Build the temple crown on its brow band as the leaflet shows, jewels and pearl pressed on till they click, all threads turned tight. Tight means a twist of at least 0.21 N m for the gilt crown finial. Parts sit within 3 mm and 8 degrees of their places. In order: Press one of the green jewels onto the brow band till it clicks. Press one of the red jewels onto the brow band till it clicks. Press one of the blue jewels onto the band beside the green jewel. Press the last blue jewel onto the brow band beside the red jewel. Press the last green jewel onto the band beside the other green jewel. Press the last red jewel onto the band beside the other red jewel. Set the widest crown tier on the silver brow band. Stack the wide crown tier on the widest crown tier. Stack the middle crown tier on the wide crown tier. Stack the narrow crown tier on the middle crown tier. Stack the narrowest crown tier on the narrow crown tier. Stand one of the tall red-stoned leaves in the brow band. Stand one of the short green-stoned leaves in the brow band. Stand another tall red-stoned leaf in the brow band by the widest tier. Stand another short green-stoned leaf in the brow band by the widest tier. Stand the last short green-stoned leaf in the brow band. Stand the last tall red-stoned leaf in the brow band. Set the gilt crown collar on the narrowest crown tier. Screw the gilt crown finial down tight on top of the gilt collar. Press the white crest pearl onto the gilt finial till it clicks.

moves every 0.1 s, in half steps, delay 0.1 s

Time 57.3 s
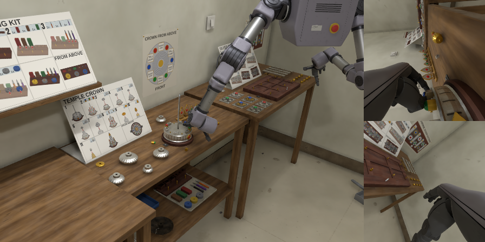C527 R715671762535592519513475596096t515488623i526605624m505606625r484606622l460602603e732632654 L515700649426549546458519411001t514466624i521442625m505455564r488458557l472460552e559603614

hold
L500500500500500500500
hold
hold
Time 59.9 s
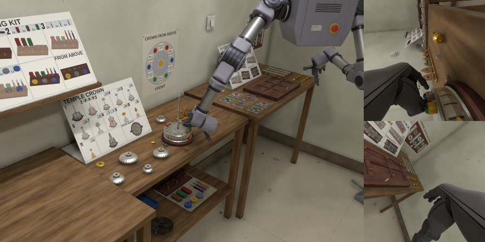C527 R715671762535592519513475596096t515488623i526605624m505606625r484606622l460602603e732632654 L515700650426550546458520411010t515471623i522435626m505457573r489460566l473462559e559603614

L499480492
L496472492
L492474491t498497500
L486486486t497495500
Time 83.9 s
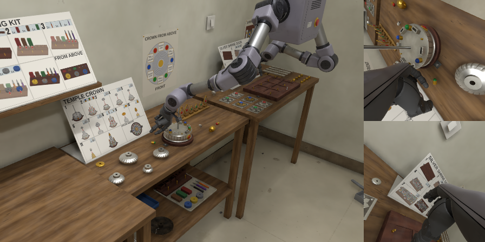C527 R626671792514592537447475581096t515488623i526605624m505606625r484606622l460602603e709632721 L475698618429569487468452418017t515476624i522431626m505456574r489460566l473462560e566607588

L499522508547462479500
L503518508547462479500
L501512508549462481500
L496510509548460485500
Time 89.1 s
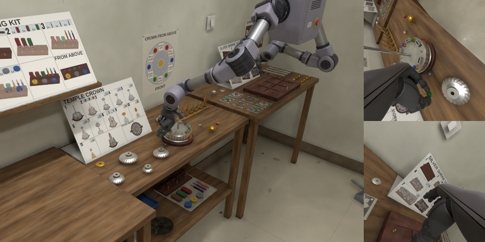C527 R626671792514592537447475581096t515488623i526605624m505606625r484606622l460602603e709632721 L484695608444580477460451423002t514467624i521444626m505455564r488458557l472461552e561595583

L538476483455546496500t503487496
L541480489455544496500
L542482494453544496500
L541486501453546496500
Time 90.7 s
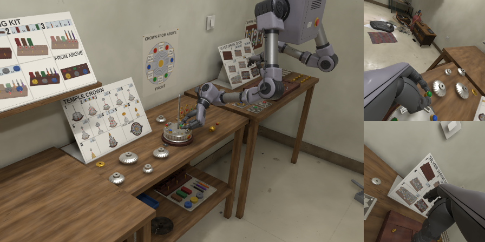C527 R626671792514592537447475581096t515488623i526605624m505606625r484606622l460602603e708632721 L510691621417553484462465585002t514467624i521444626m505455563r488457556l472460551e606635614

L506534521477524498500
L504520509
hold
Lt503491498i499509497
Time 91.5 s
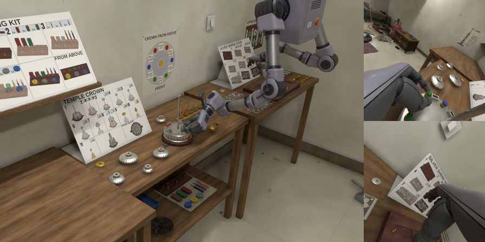C527 R626671792514592537447475581096t515488623i526605624m505606625r484606622l460602603e709632721 L512697625415552490478482596003t515467624i521443626m505455563r488457556l472460551e610638620

L502512498501500504500
L502512498
L500510498
L500508500
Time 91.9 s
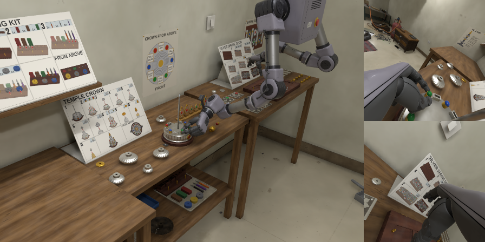C527 R626671792514592537447475581096t515488623i526605624m505606625r484606622l460602603e709632721 L512700625414550490478481596003t515468624i521443626m505455565r488458558l472461553e609638621

L500508500
L500506500
hold
Lt500492498i499507498
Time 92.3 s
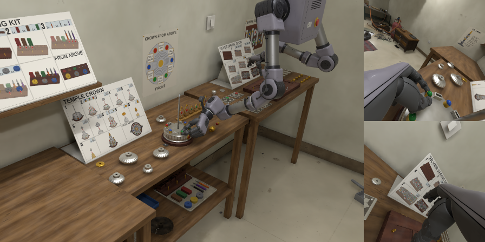C527 R626671792514592537447475581096t515488623i526605624m505606625r484606622l460602603e709632721 L512702624414550490478481596003t516468624i521443626m505455565r488458558l472461553e609638621

Lt500491497i499508497
Lt500490497i499509497m500500499r500499499l500499499
Lt501495499i500505499l500500499
Lt501500500i500499500m500500501r500501500l500501500
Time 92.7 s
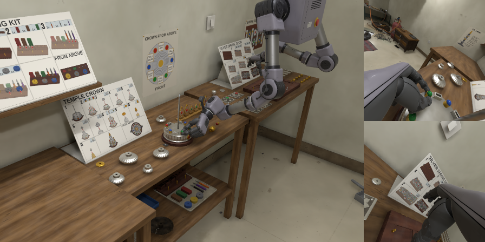C527 R626671792514592537447475581096t515488623i526605624m505606625r484606622l460602603e709632721 L512702625414550490478481596003t515467624i521444626m505455565r488458558l472460553e609638622

Lt501501500m500500501r500501501l500501501
Lt500501500i500499500
Lt500501500i500499500
Lt500501500i500499500
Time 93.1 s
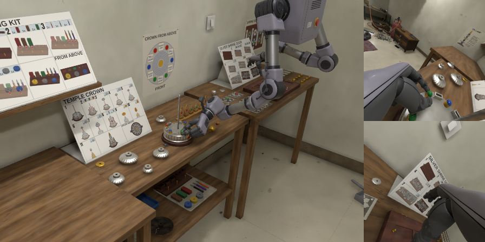C527 R626671792514592537447475581096t515488623i526605624m505606625r484606622l460602603e709632721 L512702625414550490478481596005t516469624i521442626m505455565r488458558l473461553e609638622

Lt500505500i500496500
Lt500504500
Lt500502500i501495500m500501502r500500502l500500501
Lt499499500m500501505r500501505l500501504
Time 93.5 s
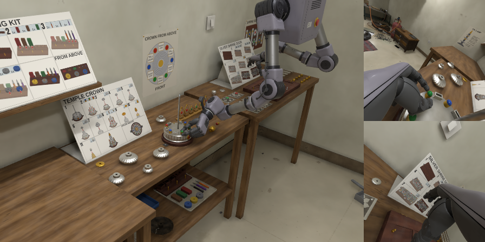C527 R626671792514592537447475581096t515488623i526605624m505606625r484606622l460602603e709632721 L512702624414550490478481596011t516473624i522439626m505455565r488458558l473461553e609638622

Lt499498500m500500506r500501505l500501505
L500498500m500500506r500501505
L500494500l500500503
L500486500500500498500m500501503r500500502
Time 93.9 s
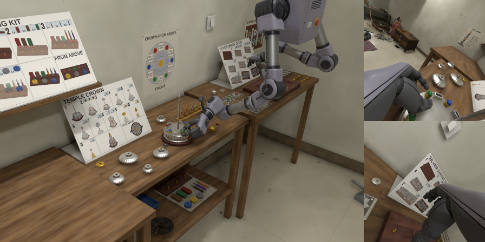C527 R626671792514592537447475581096t515488623i526605624m505606625r484606622l460602603e709632721 L512702625414550490478481596011t515472624i522436626m505456571r489460563l473462558e609638621

L500478500499500496500
L498472500499500494500m500500501r500500501
L496476501501500494500
L494488501501500494500
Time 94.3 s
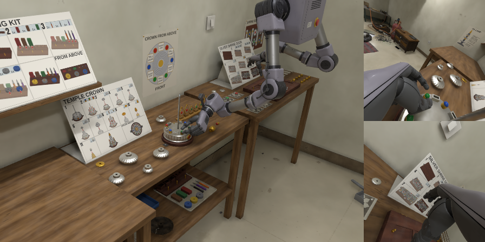C527 R626671792514592537447475581096t515488623i526605624m505606625r484606622l460602603e709632721 L512697625415552490478482596010t515471624i522436626m505457574r489460565l473462559e610637620

hold
L496500503
hold
hold
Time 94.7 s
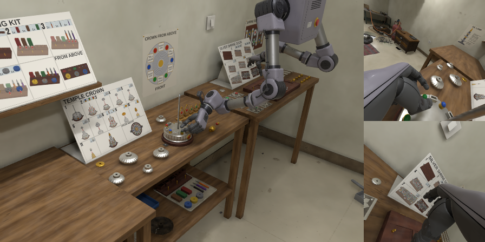C527 R626671792514592537447475581096t515488623i526605624m505606625r484606622l460602603e709632721 L511696625417554490477482596010t515471624i522436626m505456574r489460566l473462559e609637619

hold
Lt500496500i499504500
L500502502t500495500i499506500
L500504502t500495500i499506500
Lt500495500i499507500
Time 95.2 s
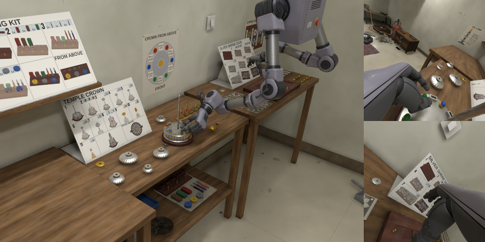C527 R626671792514592537447475581096t515488623i526605624m505606625r484606622l460602603e709632721 L511696625417554490477482596004t515468624i522440626m505456574r489460566l473462559e609637619

L500504500t500496500i499506500
L500504500t500495500i499507500
L500506500t500495500i499506499
L500508500t500495500
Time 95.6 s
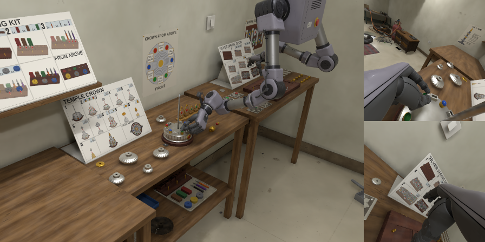C527 R626671792514592537447475581096t515488623i526605624m505606625r484606622l460602603e709632721 L511697625417554490477482596000t515463625i521447626m505456574r489460566l473462559e609638620

L500510500t500495500
L500512500t501493497i500508497m500500499l500500499
L502514500m500500498r500500498l500500498
L502516500t500492497i499509497m500500497
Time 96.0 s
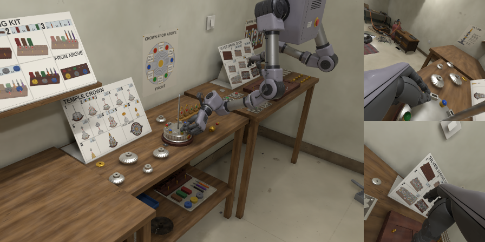C527 R626671792514592537447475581096t515488623i526605624m505606625r484606622l460602603e709632721 L510698625416554490478482596000t515461625i521450625m505456574r489460566l473462559e609638620

L504516499i499509497m500500497r500500497l500500498
L502514502t501489497i499510496m500500497r500500497l500500498
Lt501488496i499511496m500500497
Lt501486495i499511495r500499498l500500498
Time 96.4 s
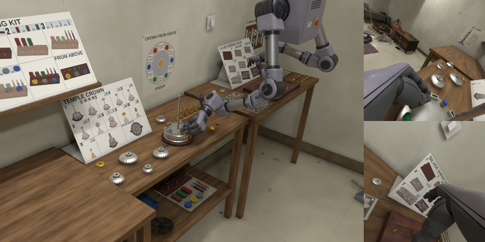C527 R626671792514592537447475581096t515488623i526605624m505606625r484606622l460602603e709632721 L510698625416553490478482596000t515462625i520452625m505456570r489460562l473462556e609638621

L504510501
L511492494t501493497i500504498m500500501r500500501l500500501
L523474490504498497500t500505499i501490500m500500504r500501503l500500503
L535462500519488494500t500514500i502478502m500500505r500501505l500500504
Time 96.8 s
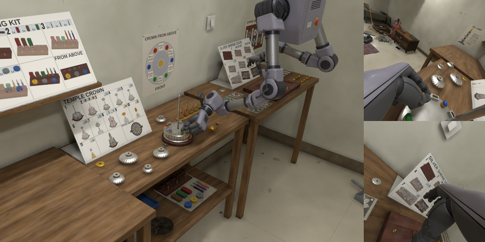C527 R626671792514592537447475581096t515488623i526605624m505606625r484606622l460602603e709632721 L512697625417554490477482596000t515461624i521451625m505456569r489459562l473462556e609637620

L541462523539476491500t500515501i502481501m500500504
L547472557549470489500
L554484586553468488500
L548492605549470489500
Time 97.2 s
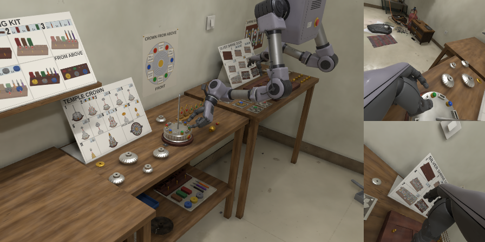C527 R626671792514592537447475581096t515488623i526605624m505606625r484606622l460602603e709632721 L522690632422562493460459582016t515475625i522432626m505456574r489460566l473462559e615635617

L537494615547472491500
L524496622545472492500
L516498623543472490500
L505498627545474490500
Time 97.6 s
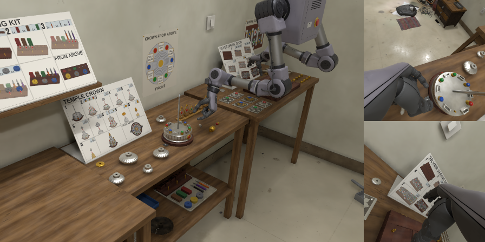C527 R626671792514592537447475581096t515488623i526605624m505606625r484606622l460602603e708632721 L529690656427568499443439554017t515476625i522431626m505456574r489460566l473462559e620639634

L494500623545474490500
L485504617549470489500
L476508606551470489500
L477520577547474491500
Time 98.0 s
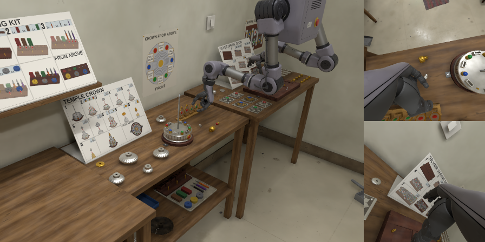C527 R626671792514592537447475581096t515488623i526605624m505606625r484606622l460602603e708632721 L528690681431572508430431519017t515476625i522431626m505456574r489460566l473462559e616642651

L481528550539478493500
L490522522523486494500
hold
hold
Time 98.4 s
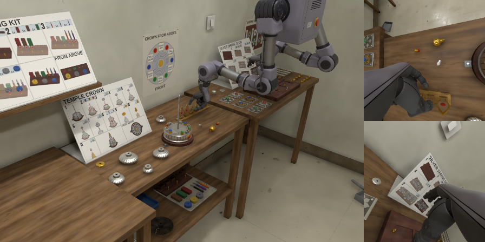C527 R626671792514592537447475581096t515488623i526605624m505606625r484606622l460602603e709632721 L524695691433573514426433493017t515476625i522431626m505456574r489460566l473462559e609643650

hold
L500500500
B497503496
B491509489
B484516481
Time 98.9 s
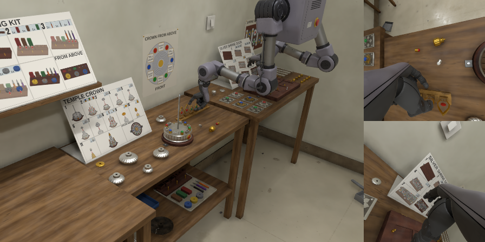C527 R626671792514592537447475581096t515488623i526605624m505606625r484606622l460602603e709632720 L524695691433573515426433493017t515476625i522431626m505456574r489460566l473462559e609644649

B478522475
B472528468
B467533461
B462538455
